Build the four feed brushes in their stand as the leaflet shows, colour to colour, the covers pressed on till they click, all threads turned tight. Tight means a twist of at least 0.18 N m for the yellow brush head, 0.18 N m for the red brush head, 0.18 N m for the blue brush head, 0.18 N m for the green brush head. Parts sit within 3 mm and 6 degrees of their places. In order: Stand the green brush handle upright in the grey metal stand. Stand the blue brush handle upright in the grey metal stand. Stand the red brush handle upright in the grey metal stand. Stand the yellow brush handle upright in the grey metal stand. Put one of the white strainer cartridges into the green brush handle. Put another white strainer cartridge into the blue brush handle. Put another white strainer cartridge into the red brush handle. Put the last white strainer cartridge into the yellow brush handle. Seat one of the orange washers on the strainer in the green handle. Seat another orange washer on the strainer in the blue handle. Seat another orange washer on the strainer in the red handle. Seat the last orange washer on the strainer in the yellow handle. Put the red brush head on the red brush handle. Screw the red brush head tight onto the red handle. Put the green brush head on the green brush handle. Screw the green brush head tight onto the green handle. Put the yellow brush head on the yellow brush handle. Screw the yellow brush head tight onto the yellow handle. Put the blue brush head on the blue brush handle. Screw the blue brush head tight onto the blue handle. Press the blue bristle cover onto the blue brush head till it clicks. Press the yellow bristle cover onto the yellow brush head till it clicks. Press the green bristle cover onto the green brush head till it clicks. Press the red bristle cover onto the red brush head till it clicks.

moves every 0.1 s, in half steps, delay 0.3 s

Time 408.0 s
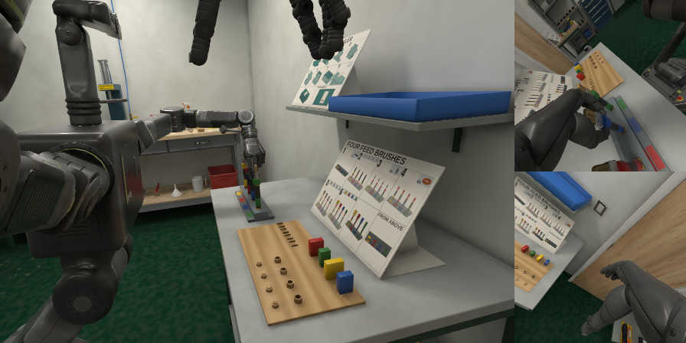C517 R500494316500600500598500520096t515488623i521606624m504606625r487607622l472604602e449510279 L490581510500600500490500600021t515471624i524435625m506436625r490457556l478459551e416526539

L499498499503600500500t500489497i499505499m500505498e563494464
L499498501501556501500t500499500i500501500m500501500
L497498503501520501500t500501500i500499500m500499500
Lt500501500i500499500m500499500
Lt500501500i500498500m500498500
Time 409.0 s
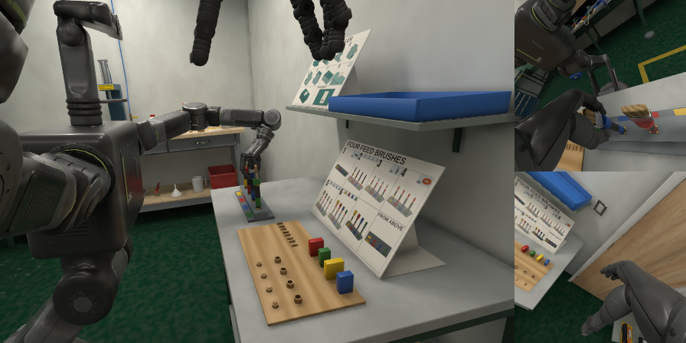C517 R500494316500600500598500520096t515488623i521606624m504606625r487607622l472604602e449510279 L490581509500600500581500558027t515474624i524432625m506433626r490457556l478459551e439524529

L500500500500480500500r500501504
L500500500500438500500r500500503l501501505e466502520
L499500501500398500500r500500502
L496498501500380500500r500500502l501501504e411504545
L496498501499378499500r500500502l500500502
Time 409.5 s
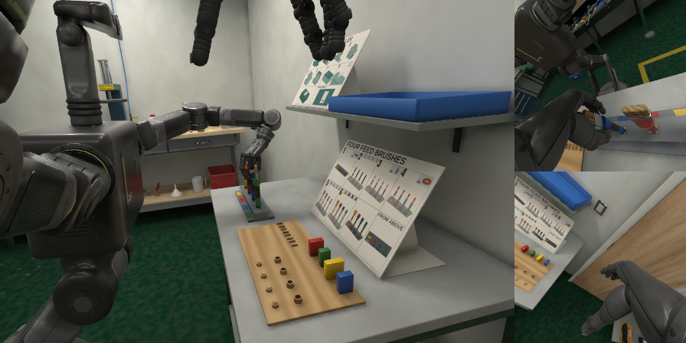C517 R500494316500600500598500520096t515488623i521606624m504606625r487607622l472604602e449510279 L491581509500600500579500561032t515477624i524430625m506430626r490460560l478460554e438525529

L497496500499378499500r500500502
Re500500500 L499496501499376499500r500500502l500500501e387510532
L499496501499376499500r500500502
L499498499499384499500
L500498497500394497500
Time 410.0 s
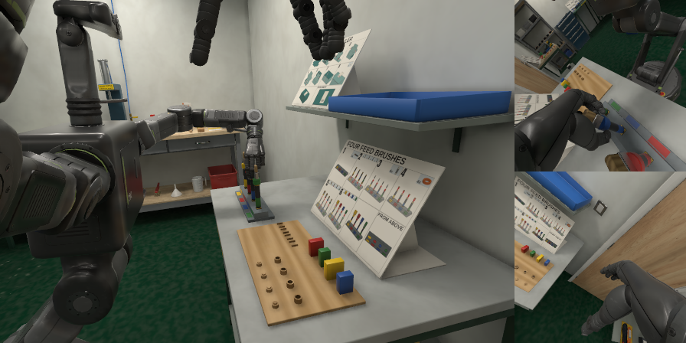C517 R500494316500600500598500520096t515488623i521606624m504606625r487607622l472604602e449510279 L490582509500600500499500600032t515477624i524430625m506430626r490460564l479461559e419526538

L501498499500402497500
L500498500499406499500
L500498500499408499500
L501498499500408500500
L501498499500408500500
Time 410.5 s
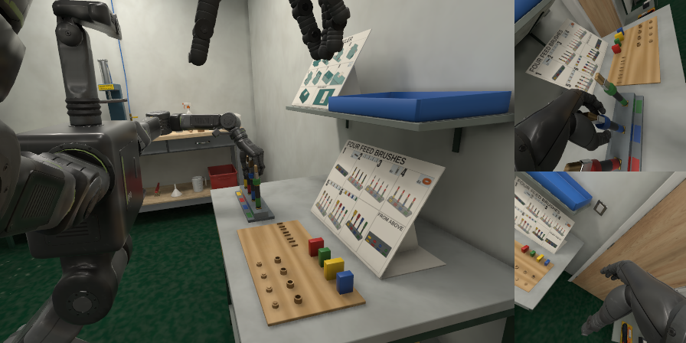C517 R500494316500600500598500520096t515488623i521606624m504606625r487607622l472604602e449510279 L490581510500600500418500557032t515477624i524430625m506430626r490460566l479461560e397530542

L501498499500406500500
L503500500500400500500
L503500500500390500500
L501500501501382501500
L501498501501378501500
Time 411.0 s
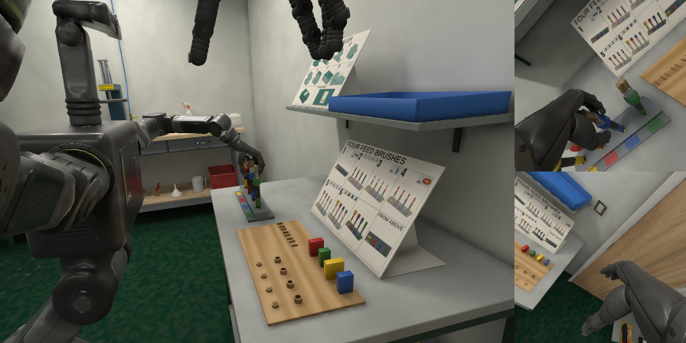C517 R500494316500600500598500520096t515488623i521606624m504606625r487607622l472604602e449510279 L490581509500600500401500484032t515477624i524430625m506430626r490460566l479461560e395531542

L501498501501376501500e623460463
L500500500500376503500
L500500500500378503500e607464448
L499502499500376503500e594456444
L499498501500392503500t500495500i500505500m500506500e570450448
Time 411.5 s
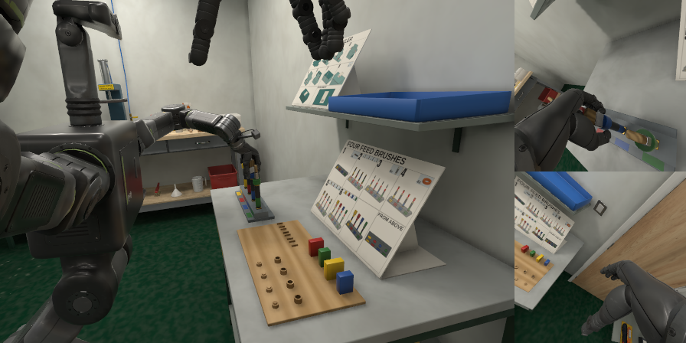C517 R500494316500600500598500520096t515488623i521606624m504606625r487607622l472604602e449510279 L490581509501600499457500410032t515477624i524430625m506430626r490460566l479461560e419524538

L499496501500420503500
L499498501500454503500t500495500i500505500m500506500e524480479
Lt499500500i500505500
Lt500496499i500502500m500503499
Lt501488497i499504499m500505498r500500498l500500498
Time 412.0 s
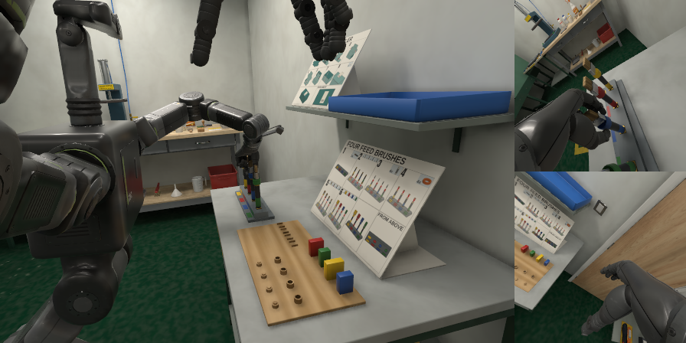C517 R500494316500600500598500520096t515488623i521606624m504606625r487607622l472604602e449510279 L491581509501600500545500411025t515474624i524433625m506434626r490460566l479461560e438514527

Lt503480494i499507497m500508496r500500497l501500497
Lt503479494i498509497m499509496r500500497
Lt503479494i498510497m499510496r500500497l501499497
L499498501500502500500t503476492i498513496m499512495r500500497
L499498501500514500500t505464484i497519493m500518492r500500497l500500498
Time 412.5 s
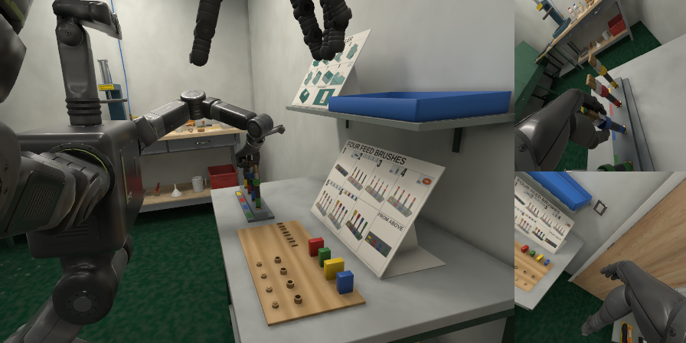C517 R500494316500600500598500520096t515488623i521606624m504606625r487607622l472604602e449510279 L490581509500600500552500415022t515472624i524435626m507436625r490460564l479461558e440513525

L499498501499532499500t505461482i497521492m500519491r500500497l500500498
L499498501499560499500i497522492m499519491l500500498
L499498501499584499500t505461481r500499498l500499498
L499498501501598499500l500499498e435498535
L497500500501602499500
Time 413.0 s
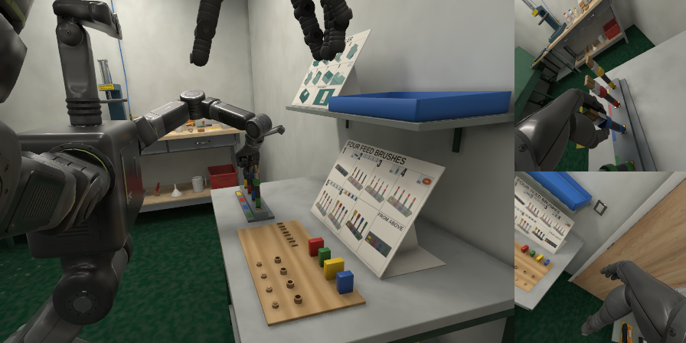C517 R500494316500600500598500520096t515488623i521606624m504606625r487607622l472604602e449510279 L491581509500600500544500410020t515471624i524435625m507437625r490460559l479460554e438513526

L497500500500602500500i496523491r499499499l500499499
L497500500500604500500
L499500501500602500500
L499500501500600500500r500499499
L500500500500586500500
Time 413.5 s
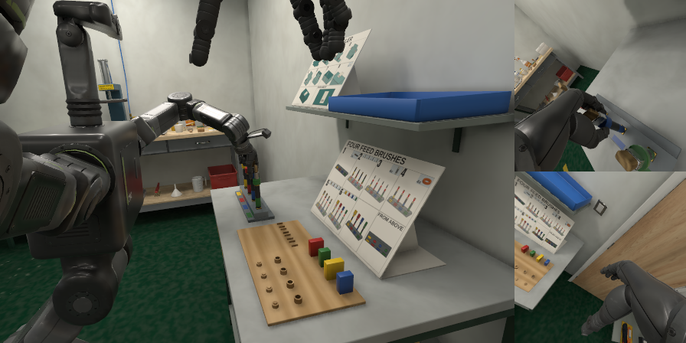C517 R500494316500600500598500520096t515488623i521606624m504606625r487607622l472604602e449510279 L490581509500600500468500405019t515470624i524434626m505438625r490459557l478459551e423515534

L500498500499574499500
L500498500499566499500t502462482
L501500501499566499500
L501500501500568500500
L500500500500572500500
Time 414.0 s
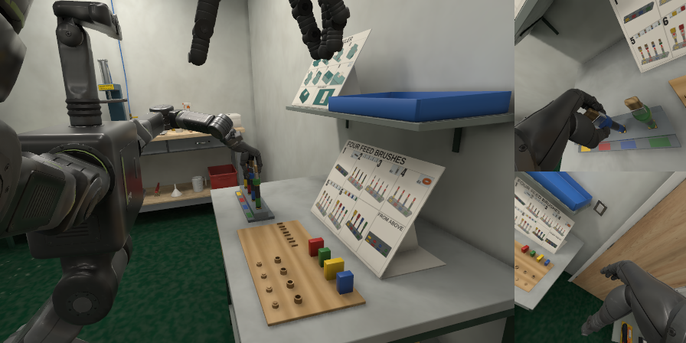C517 R500494316500600500598500520096t515488623i521606624m504606625r487607622l472604602e449510279 L490581509500600500411500455019t517470624i522434626m504438625r490457556l478458551e402525541

L500500500500574500500
L500498500499572499500t498462481
L500498500500548497500t495462481i498525490m501515492
L501498499500524497500t494471488i499520493m501510494
L500498497t496491497i500508498m501503498
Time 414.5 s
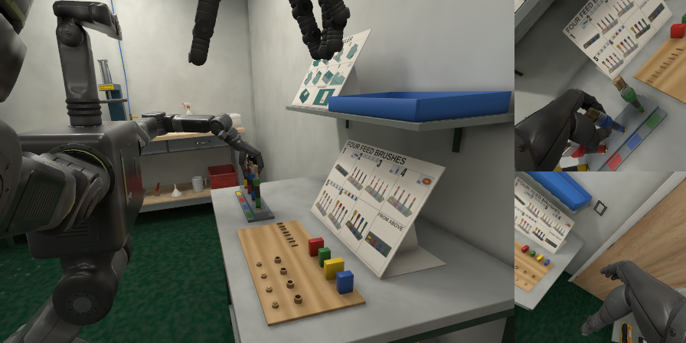C517 R500494316500600500598500520096t515488623i521606624m504606625r487607622l472604602e449510279 L490581509500600500401500511018t521470624i522433626m504440625r490457556l478458551e394530542

Lt498502501i500501500m500499500
Lt498502500i500499500m500498500
Lt498502500i500498500m500498500
Lt498502500i500498500m500497500
Lt497505500i500495499m500492500r500501501l500501501
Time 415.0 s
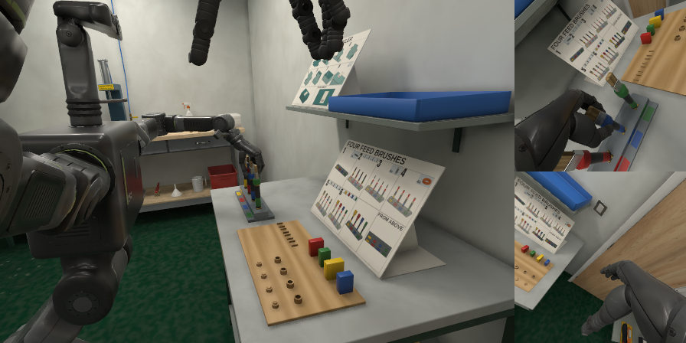C517 R500494316500600500598500520096t515488623i521606624m504606625r487607622l472604602e449510279 L490581510501600500405501532019t525470624i522432626m504440625r490457556l478458551e394531542

Lt495505500i501496499m501491500r500503503l500500503
Lt494503501i501499500m502494501r500502506l500501504
Lt495501500i501502500l501503504
Li501503500r500500503l501502504
Lr500500502l501501504
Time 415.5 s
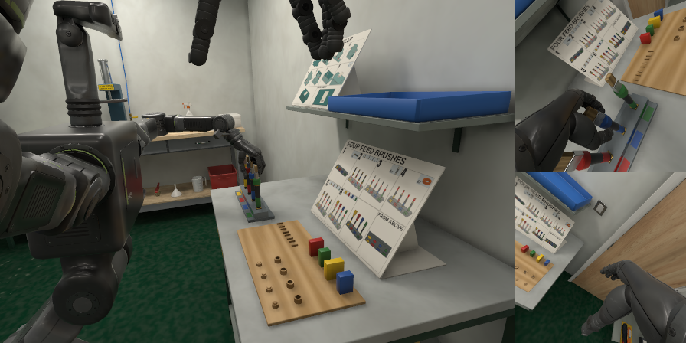C517 R500494316500600500598500520096t515488623i521606624m504606625r487607622l472604602e449510279 L490581509501600500405501533032t521476624i522427625m504432625r490459558l478459552e394531542

Lt499500500r500500502
Lr500500502
Lr500500502
hold
hold
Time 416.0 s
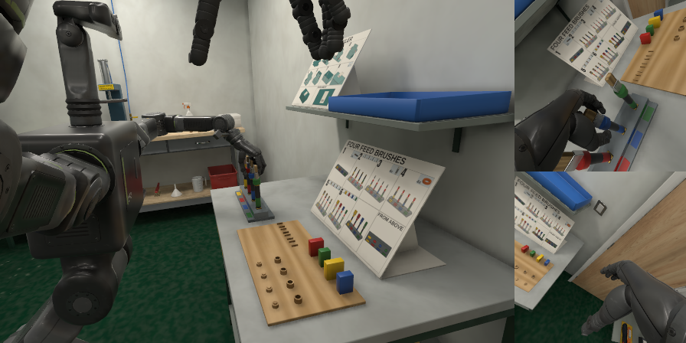C517 R500494316500600500598500520096t515488623i521606624m504606625r487607622l472604602e449510279 L490581509501600500405501532033t516477624i524430625m506430626r490460564l479461559e394531542

hold
L501500499
hold
hold
L500500500
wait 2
L500498500500484500500
L500498500501468501500
L500498500500442503500
L500500500499424501500t500498500i500503500m501503500
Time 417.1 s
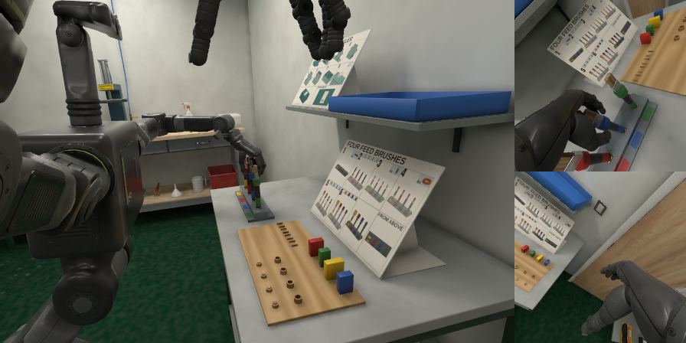C517 R500494316500600500598500520096t515488623i521606624m504606625r487607622l472604602e449510279 L490582509501600500405501532033t515477624i524430625m506430626r490460565l479461559e394531542

L501500499500412500500t500496500i500505500m501505500
L503498500501416499500t500496500i500505500m500506500
L503498500501442499500t500496500i500505500m500506500
Lt500501500i500505500m500501499
Li500505500
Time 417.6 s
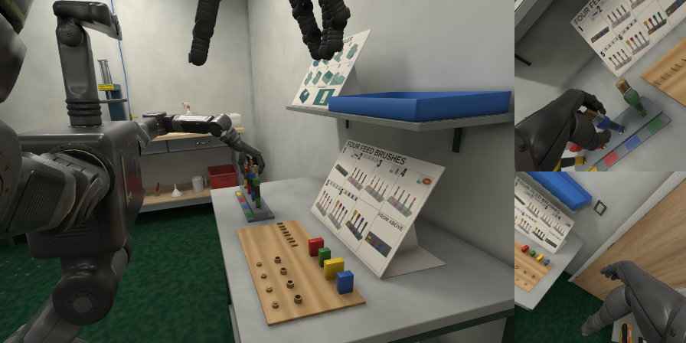C517 R500494316500600500598500520096t515488623i521606624m504606625r487607622l472604602e449510279 L490582509500600500401500484028t515475624i524432625m507432626r490460565l479461559e396530542

Lt500494499i499501500m500504499
Lt501485497i499503498m499508498r500499498l500499498
Lt501486497m499507498r500500497l501500497
Lt501486496i499505498m500507497r500500497l501500497
Lt501486496i499506498m500508497r500500497l501500497
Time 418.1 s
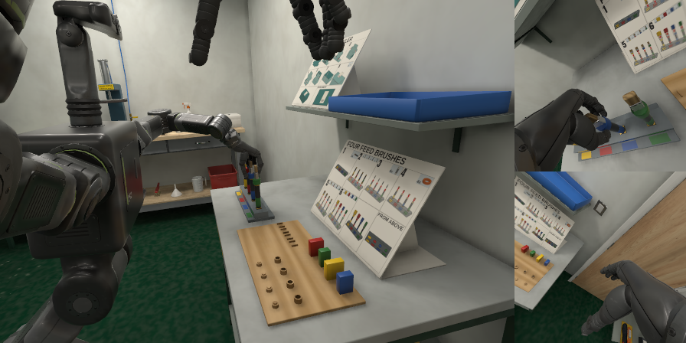C517 R500494316500600500598500520096t515488623i521606624m504606625r487607622l472604602e449510279 L491581509500600500408501460024t515475624i524437626m507435625r490460565l479461559e400528541

L500500500500504500500t502478493i498510497m500512495r500500497
L500500500499514501500t503471489i498514495m499516493r500500497l500500498
L500500500499526501500t503470488i498515495r500499497l500500498
L499500501500538500500t503469488m499517492l500500498
L499500501500544500500i498515495m499518492r500499498l500499498
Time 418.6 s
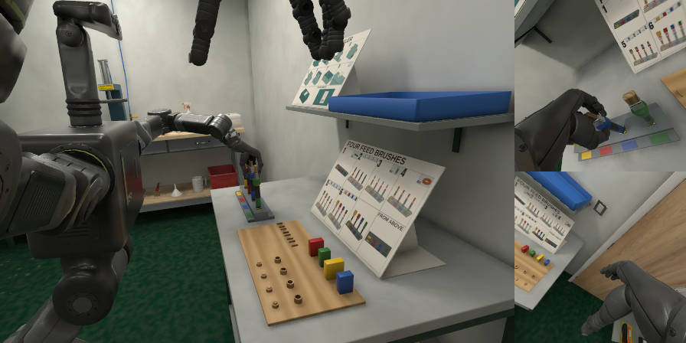C517 R500494316500600500598500520096t515488623i521606624m504606625r487607622l472604602e449510279 L491582509500600500408500461021t515473624i524437625m506436625r490460561l479461555e400528541

L499498501500546500500t502469488i497516495
L501498501499538499500t500467486i497516494m500518491r500499498l500499499
Lt499463483i497519492m500519490l500499499
Lt497481494i499510497m500510496r500499500
Lt498500500i500501500m499500500r500501501l500501501
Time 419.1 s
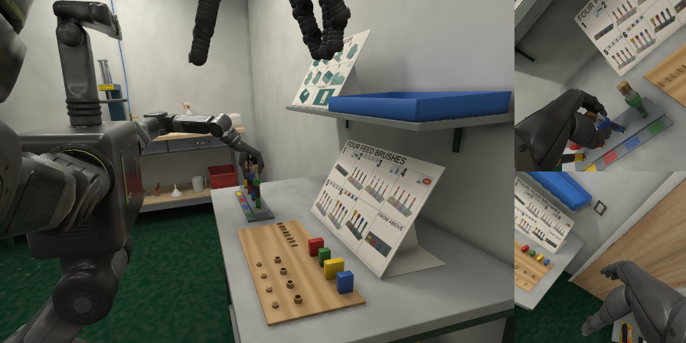C517 R500494316500600500598500520096t515488623i521606624m504606625r487607622l472604602e449510279 L490582509499600500401500490019t519471624i524437625m505437625r490459557l479460552e395530542

Lt498501500i500499500m500499500l500501501
Lt498502500i500499500m500498500
Lt498501500i500498500m500498500
Lt499502500i500498500m500497500
Lt497504500i500495500m501494500r500500503l501500502
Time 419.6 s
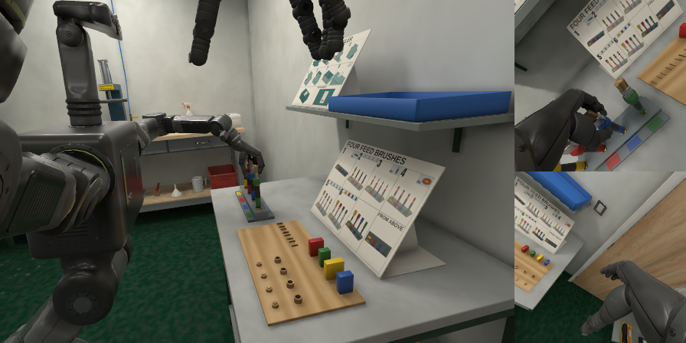C517 R500494316500600500598500520096t515488623i521606624m504606625r487607622l472604602e449510279 L491581509500600500400500499022t521473624i524436626m504437625r491459557l478460552e394531542

L500500500t497503500r500501504l501500503
Lt497501500m501497500r500502504l500501503
Lt498500500r500500505
Lt498500500m501500500l500500502
Li499500500r499499503l501500502
